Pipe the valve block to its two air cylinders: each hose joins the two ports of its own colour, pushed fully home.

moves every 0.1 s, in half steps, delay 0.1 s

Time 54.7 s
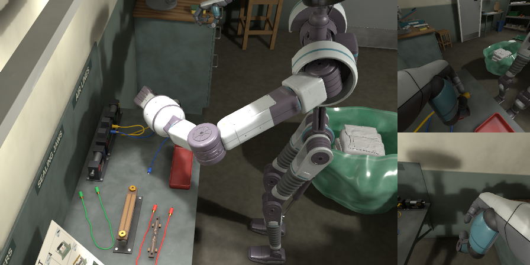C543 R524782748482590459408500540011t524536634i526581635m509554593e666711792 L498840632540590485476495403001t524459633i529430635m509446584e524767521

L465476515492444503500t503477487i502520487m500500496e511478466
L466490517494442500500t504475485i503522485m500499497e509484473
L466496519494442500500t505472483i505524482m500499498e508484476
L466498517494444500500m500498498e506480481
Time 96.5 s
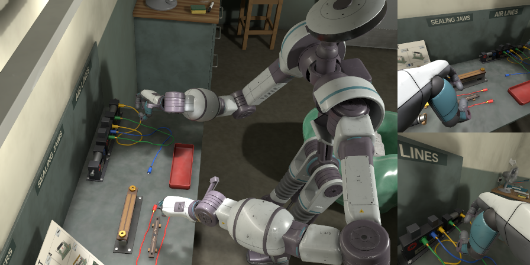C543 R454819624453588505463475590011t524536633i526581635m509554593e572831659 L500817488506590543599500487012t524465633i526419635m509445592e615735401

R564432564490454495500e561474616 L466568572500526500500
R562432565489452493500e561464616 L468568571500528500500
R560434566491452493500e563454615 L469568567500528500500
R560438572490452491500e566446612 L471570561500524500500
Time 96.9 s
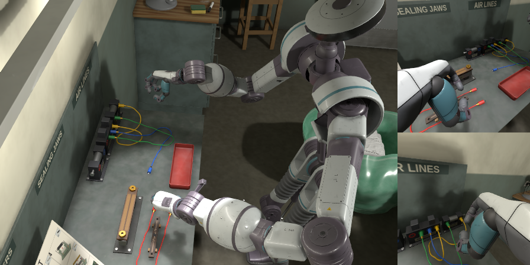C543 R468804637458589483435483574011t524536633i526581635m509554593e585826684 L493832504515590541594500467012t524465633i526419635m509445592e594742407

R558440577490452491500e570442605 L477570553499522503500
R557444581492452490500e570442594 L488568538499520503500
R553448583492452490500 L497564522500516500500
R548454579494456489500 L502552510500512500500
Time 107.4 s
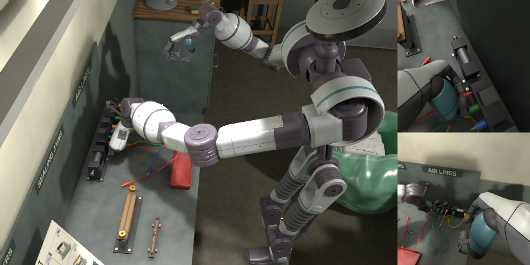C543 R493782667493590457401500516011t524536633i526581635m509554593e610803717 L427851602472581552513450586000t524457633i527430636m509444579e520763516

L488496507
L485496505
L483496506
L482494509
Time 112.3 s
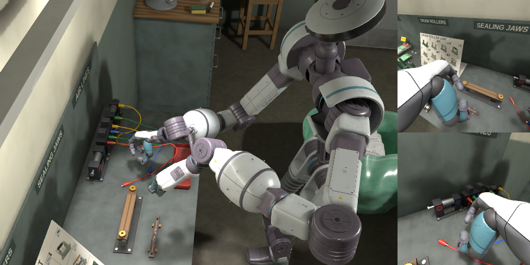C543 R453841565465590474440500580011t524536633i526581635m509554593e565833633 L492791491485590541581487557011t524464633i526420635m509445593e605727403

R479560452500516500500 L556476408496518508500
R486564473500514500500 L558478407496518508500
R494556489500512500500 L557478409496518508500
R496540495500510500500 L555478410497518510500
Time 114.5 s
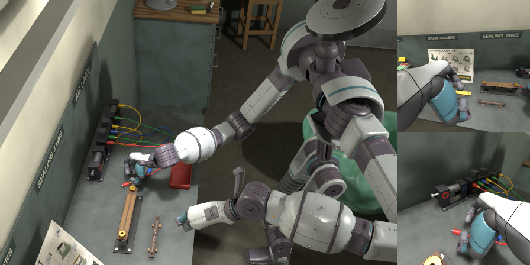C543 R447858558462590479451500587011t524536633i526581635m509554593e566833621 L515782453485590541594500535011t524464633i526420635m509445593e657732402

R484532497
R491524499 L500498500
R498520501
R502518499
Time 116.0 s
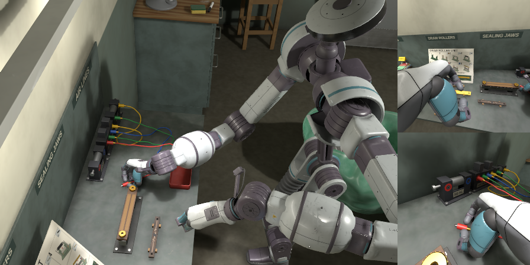C543 R445866557462590478450500587005t525539633i526576635m509554593e565833620 L515782453485590541594500535011t524464633i526420635m509445593e657732402

R497502503t500502500i501495500
R499488503t500499500i500499500
R499472503500502500500t501509496i502491495m500500498
R498448501497504499500t502520489i504482488m500499496e486490497
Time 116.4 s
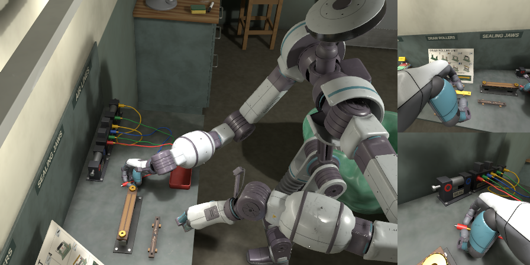C543 R445865557462590478451500587002t525540633i527572636m509554593e565833620 L514782453485590541594500535011t524464633i526420635m509445593e657732402

R498432501494508496500t502518491i503484490e480486490
R494418506488520490500t502515493i503486493m500500496e473480472
R490418512479530484500t502517492i503484492m500500496e468476452
R484424514472536482500t503520490i503482490m500500496e462470454
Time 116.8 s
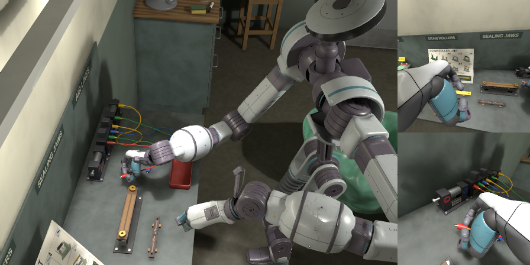C543 R444851558463590476458506590000t524542632i529570634m509553589e561830617 L515782453485590541594500535011t524464633i526420635m509445593e657732402

R482440519470540481500t504523487i501480487m500500496e453464475
R478466523469542484500t505526485i504477485m500500496e451464494
R475492526469542486500t505528483i506475482m500500496e465474498
R471522525473538489500m500500497e475482507
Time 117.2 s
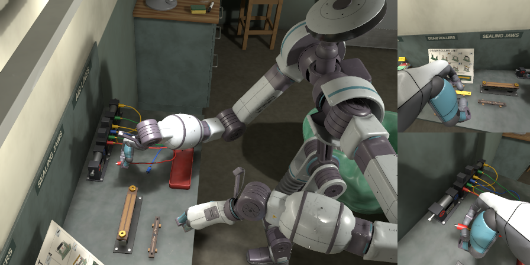C543 R440838561465587465491534594000t524543633i527569635m509554583e551823611 L514782453485590541594500535011t524464633i526420635m509445593e657732402

R465542521476530494500m500501497e483488506
R462546514484520497500e489492500
R466540506490512497500
R471530502496506499500m500502499
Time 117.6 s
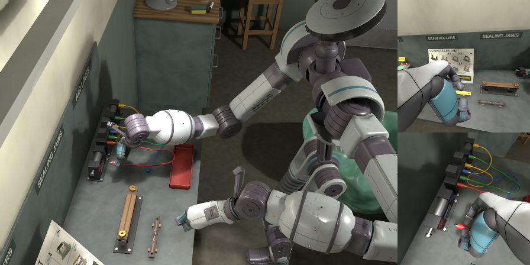C543 R433845565461583460510547588000t524543633i527570635m509554579e549821612 L514782453485590541594500535011t524464633i526420635m509445593e657732402

R475522503496504501500
R487516500
hold
R500500500t505526484i506476483
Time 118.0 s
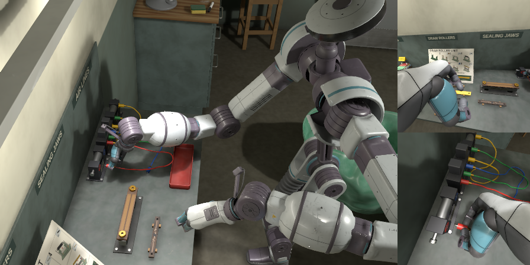C543 R428851566460582458513550586000t524543633i527570635m509556578e547819610 L514782453485590541594500535011t524464633i526420635m509445593e657732402

Rt504523487i504479486m500500498
Rt504519490i504482489m500501497
Rt503515492i503486492
Rt503513494i502488494
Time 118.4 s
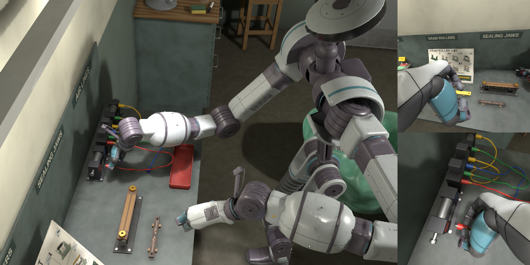C543 R428851566460582459513550586000t524543633i528570635m509557576e547819611 L514782453485590541594500535011t524464633i526420635m509445593e657732402

Rm500499501
hold
hold
Rt503513493i501488493m500500502
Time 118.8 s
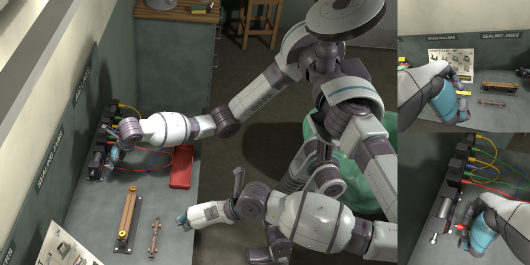C543 R428851566460582459513550586000t524542633i529570635m509556576e547819611 L514782453485590541594500535011t524464633i526420635m509445593e657732402

R497500497501500496500
R491502493498502490500e475478496
R486500490500502487500e463466498
R485502493500500487500t503515493i503487493e463464498
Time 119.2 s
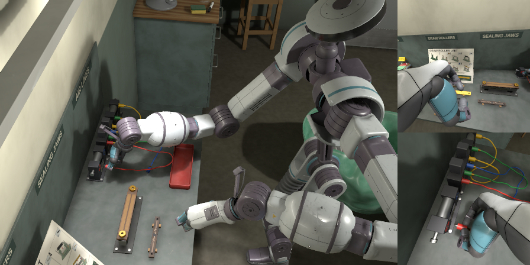C543 R428851565463583458515550586000t525542633i527570635m509556578e545817610 L515782453485590541594500535011t524464633i526420635m509445593e657732402

R485500495498500490500e469470496
R488500496499500492500t503516492i502486492
R489500498i500485490
R489498500t502513493i497488493e488488507
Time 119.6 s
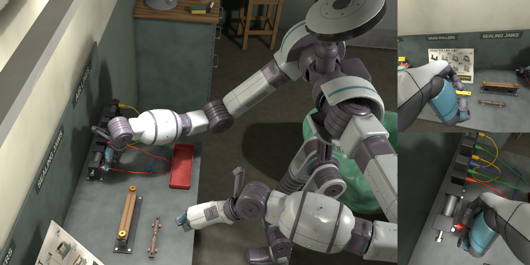C543 R424851563470586458519548585000t525542633i533569635m509556578e538810609 L514782453485590541594500535011t524464633i526420635m509445593e657732402

R492500501t504515492i498487492e490492512
R494502502i503488493
Rt504518491i503485491
Rt505520489i504482489
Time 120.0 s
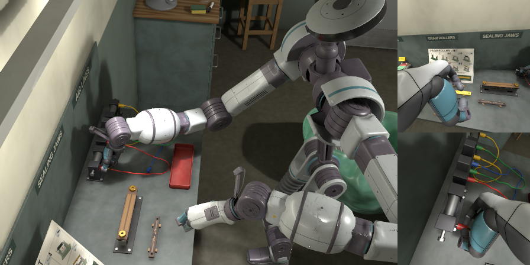C543 R423851563469585458519549585000t524543633i528570635m509556578e537809610 L515782453485590541594500535011t524464633i526420635m509445593e657732402

Rt505523487i503479486
Rt505526485i503477484
Rt506528483i506475483
hold
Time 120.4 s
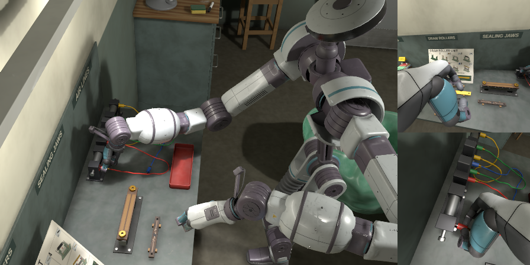C543 R423851563469585458519549585000t524543633i527570635m509556578e537809610 L515782453485590541594500535011t524464633i526420635m509445593e657732402

hold
R493502505i506475482
R491502503
R486500503
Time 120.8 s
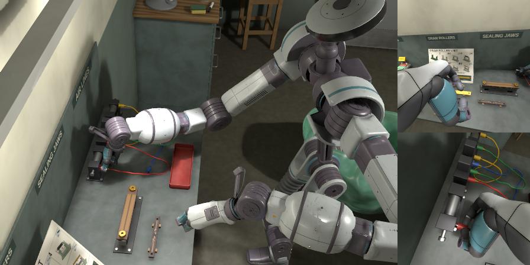C543 R423851563469585458519549585000t524543633i527570635m509556578e536809610 L515782453485590541594500535011t524464633i526420635m509445593e657732402

R482500502
R482500502
R480500503t504527483i506474481
R477500502
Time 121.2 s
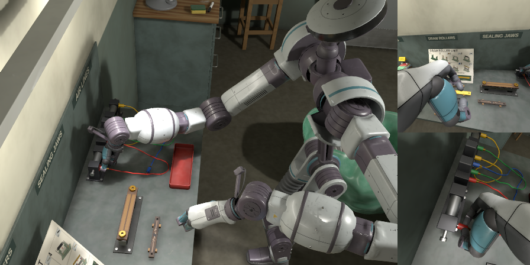C543 R422851563469586458519549585000t523544632i527570635m509556578e535808609 L515781453485590541594500535011t524464633i526420635m509445593e657732402

R475500501
hold
hold
hold
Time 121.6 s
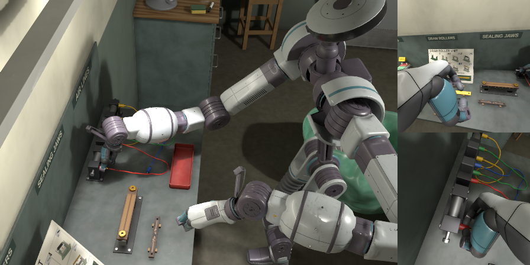C543 R421851563469586458519549585000t521544632i527571636m509556578e535807609 L515781453485590541594500535011t524464633i526420635m509445593e657732402

R483500500
R478500499
hold
hold
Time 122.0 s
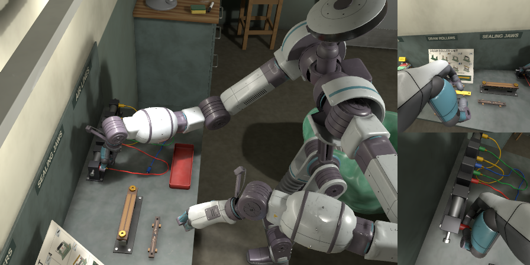C543 R420851564469585458519549585000t519545632i527571636m509556578e534806609 L515781453484590541594500535011t524464633i526420635m509445593e657732402

hold
R487500498t504513493i503485491
R491500499t501500500i500499500
R495500498t500499500i500500501
R499500498i500501500
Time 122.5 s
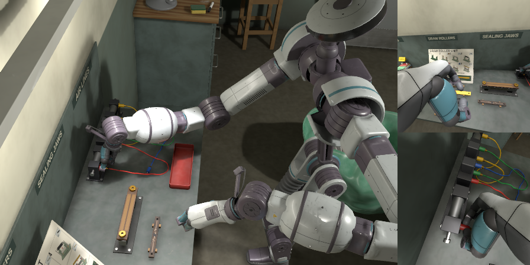C543 R420850564469585458519549585000t519544632i527573637m509556578e534806609 L514781453485590541594500535011t524464633i526420635m509445593e657732402

Rt500499500
Rt500498500i500500499
Rt500494500i499504499m500500501
Rt503490501i499509499m500499506
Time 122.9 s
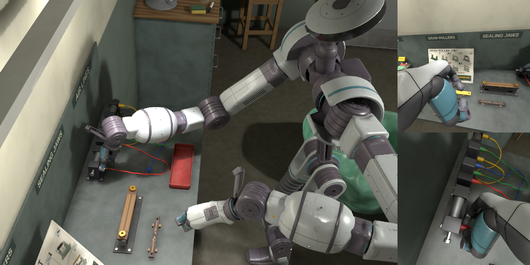C543 R420851563469586458519549585003t519542632i527574636m509556579e534807609 L514782453485590541594500535011t524464633i526420635m509445593e657732402

Rt504493501i499509499m500498509
Rt504498501i500504500m500498509
R503498501t502501501m500500507
R513488506m500500505
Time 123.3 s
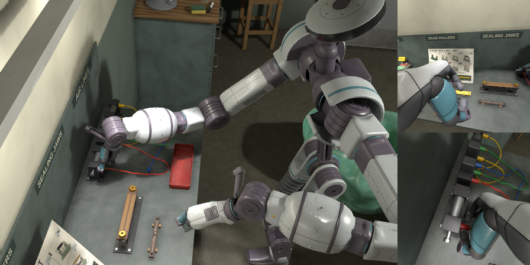C543 R420851563469586458519549585012t523536633i526582635m509554589e535807609 L514782453485590541594500535011t524464633i526420635m509445593e657732402

R526476512i500499500m500500504
R533466516501498502500
R537464519503492501500e515520535
R541464519507478502500e507514566
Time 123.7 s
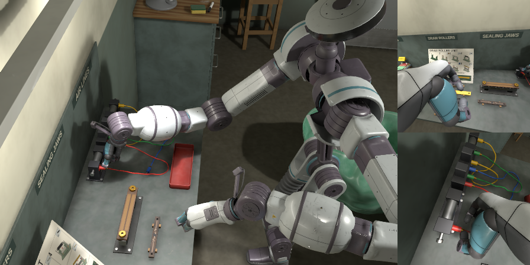C543 R426846566469585458518548586011t524536633i526581635m509554593e537810612 L514782453485590541594500535011t524464633i526420635m509445593e657732402

R544462522512464504500e497504597
R551468524515454507500e493494617
R551466524515448507500e494484624
R554470525514448510500e503486614
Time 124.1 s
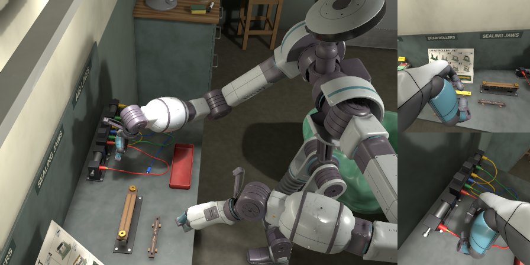C543 R436838570476588460492540591011t524536633i526581635m509554593e538812630 L514782453485590541594500535011t524464633i526420635m509445593e657732402

R554480525514448510500
R553488523512448510500
R553496523511448513500
R554508525510448516500
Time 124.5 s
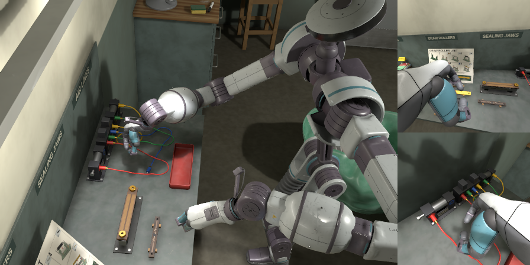C543 R448834575483591462455527585011t524536633i526581635m509554593e541811652 L514782453485590541594500535011t524464633i526420635m509445593e657732402

R554518525508448516500
R554526525504448518500
R554534525504450518500
R549544523502450518500
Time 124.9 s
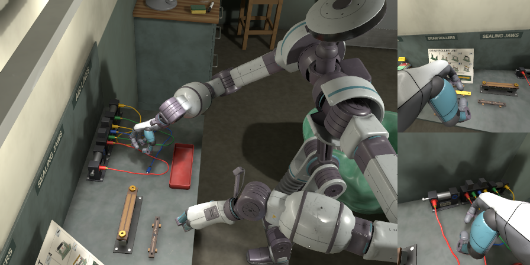C543 R461839581486592462421513559011t524536633i526581635m509554593e555811677 L514782453485590541594500535011t524464633i526420635m509445593e657732402

R542550517500452519500
R529558509499460515500
R513560502498470511500
R503552497496480508500
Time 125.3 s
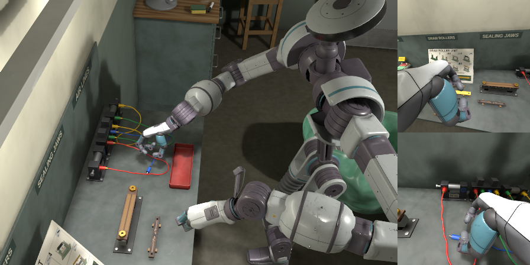C543 R468850583488591460406502533011t524536633i526581635m509554593e566810690 L515782453485590541594500535011t524464633i526420635m509445593e657732402

R499540496498486505500
R497520497
R500508500
R500502500498500501500
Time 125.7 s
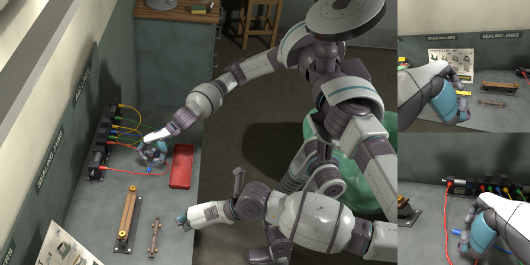C543 R467856582488590458404500527011t524536633i526581635m509554593e568811691 L514782453485590541594500535011t524464633i526420635m509445593e657732402

hold
R500500500
R499502498
R495514491
R490526484
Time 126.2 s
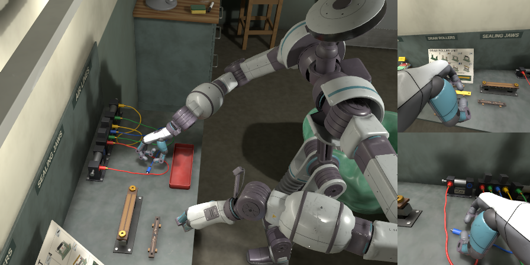C543 R467856582488590458404500527011t524536633i526581635m509554593e568811691 L514782453485590541594500535011t524464633i526420635m509445593e657732402

R490532484
R491532488e496508484
R495528493
R499522496
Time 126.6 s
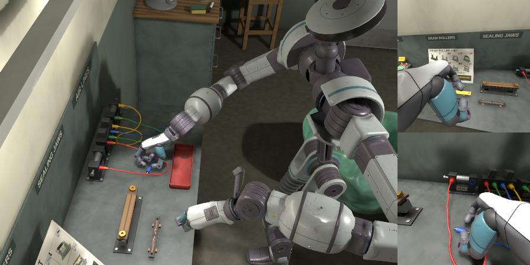C543 R465863579488590458404500527011t524536633i526581635m509554593e567813687 L514782453485590541594500535011t524464633i526420635m509445593e657731402

R500520500
R500512500
R498510501
Rt500500501
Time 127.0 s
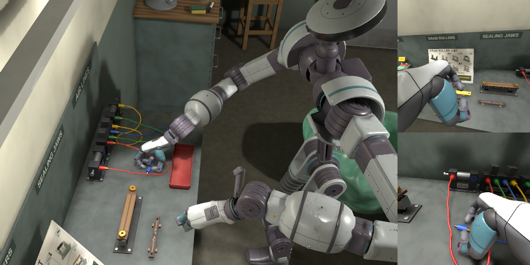C543 R465866579488590457404500527011t524536632i526581635m509554593e568814686 L515782453485590541594500535011t524464633i526420635m509445593e657731402

R498508501t500499501i500499500
Rt500503500i500496499m500500498
Rt500509498i501491497m500499496
R497504499t501518493i503483492
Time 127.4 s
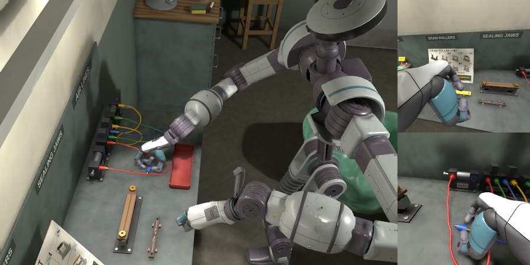C543 R465866579489590457404501527009t525537632i526578634m509554592e568814687 L515782453485590541594500535011t524464633i526420635m509445593e657731402

R497500499t503526487i505477487m500500496
Rt502523488i504480488m500500496
R498498501t503522489i504480489m500500496
Rt502519491i504482491m500500496
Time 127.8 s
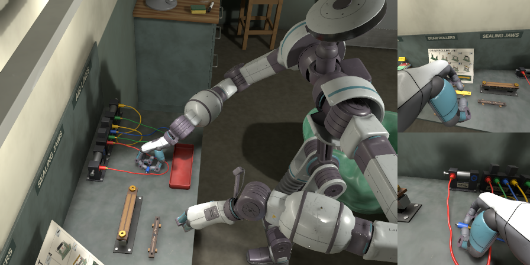C543 R465866579488590458404500527000t525544630i527573632m509554587e568815686 L514782453485590541594500535011t524464633i526420635m509445593e657732402

R500496500t502515493i503485492m500500496
R500484500t501511495i502488494m500500496
R498468501501504502500t501508496i502491496m500500496
R489450500501518504500i500491495e487502488
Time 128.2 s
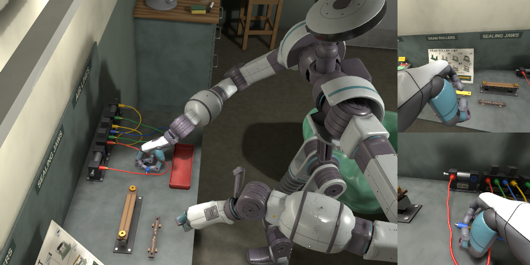C543 R465865579488590458404500527000t525545632i529573634m509554582e568814687 L514782453485590541594500535011t524464633i526420635m509445593e657732402

R484440497503530503500m500501498
R476444498505542502500t502513494i502486494m500502499
R469454503506552504500t503516492i503484492
R466470506508556505500t503519490i504482490e474528416
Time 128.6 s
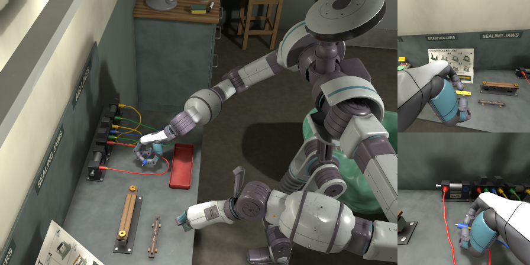C543 R460852579476590464414497550000t524544632i527572634m509555579e564818676 L514781453485590541594500535011t524464633i526420635m509445593e657732402

R465478508510556505500t503522488i504479488e468520412
R461482510510556503500t504525486i505477486e464516407
R461486510510556503500t505527484i506475484e463510403
R461488510511556502500i506475483e460504400
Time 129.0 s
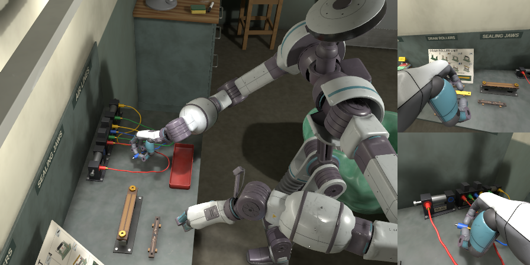C543 R452847582462591481441492580000t525545632i527572635m509556579e557822658 L514782453485590541594500535011t524464633i526420635m509445593e657732402

R461486510511556502500e455494399
R460492508511558500500e453486398
R457492509511556500500
R454496508510552498500e460478389
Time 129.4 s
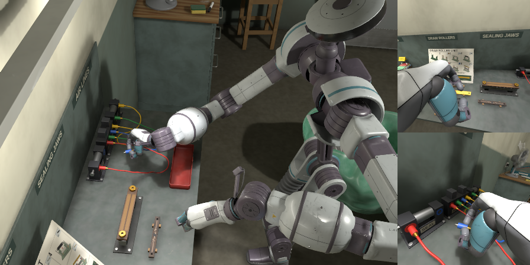C543 R444845586458591504477485596000t525545632i527572635m509556579e547820637 L514782453485590541594500535011t524464633i526420635m509445593e657732402

R453506506508548499500e479486376
R456520503506536498500e484484391
R462530501506526498500
R468528501506518500500
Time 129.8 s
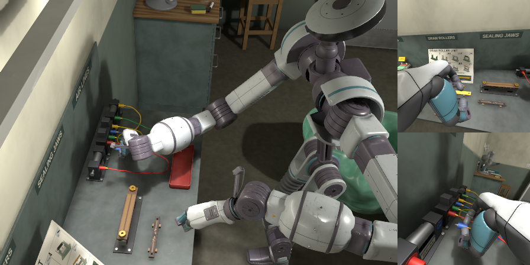C543 R435846588463591519505482598000t525545632i527572635m509556579e543817620 L514782453485590541594500535011t524464633i526420635m509445593e657732402

R475524501504510501500
R485516501500504500500
R496504501500502500500
R502500499t504525484i505476483
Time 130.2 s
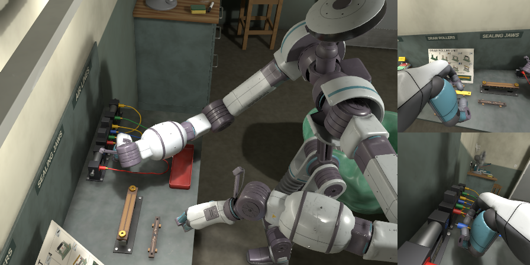C543 R430851588465591525514479597000t525545632i527572635m509556579e540812612 L514782453485590541594500535011t524464633i526420635m509445593e657732402

Rt504522487i505479486m500501498
Rt503518490i504482489m500501497
Rt503514493i503485492
Rt502512494i502488493m500500499
